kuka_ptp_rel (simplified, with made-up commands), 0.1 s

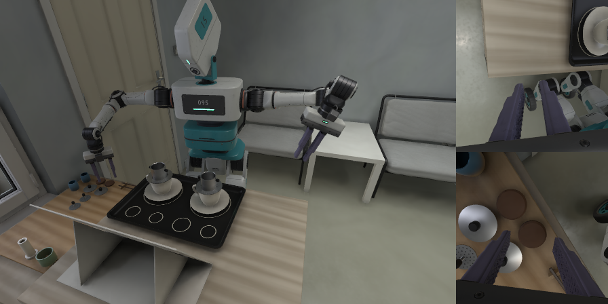R joints 109 107 -126 109 -101 76 -34, 271 -533 713, -1 0 -100, -63 78 0, 66. L joints 123 77 -100 86 -64 108 17, 401 427 1004, 0 -34 -94, 0 -94 34, 24. Torso joints 263. Base. Camera 1139 301 1438, -85 -16 -50, -17 98 -3

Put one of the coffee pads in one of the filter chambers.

R: PTP_REL {A1 -2.27, A2 -1.41, A3 -0.41, A4 -0.88, A5 0.29, A6 -2.84, A7 0.47}
L: PTP_REL {A1 0.03, A2 -0.09, A3 0.02, A4 -0.10, A5 0.02, A6 0.07, A7 0.02}
